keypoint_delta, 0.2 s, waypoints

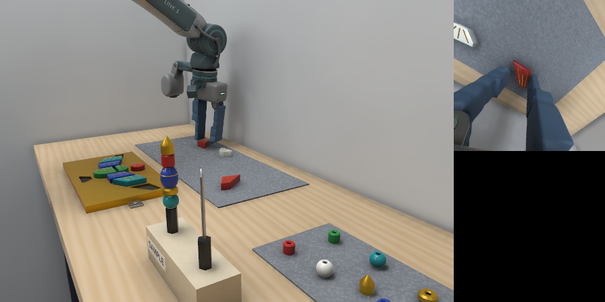R -73 243 987, -10 99 8, -79 -12 60, 37. Base. Camera 269, -1 28 96, 100 2 0

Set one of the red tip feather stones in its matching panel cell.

R500507500 B500500500
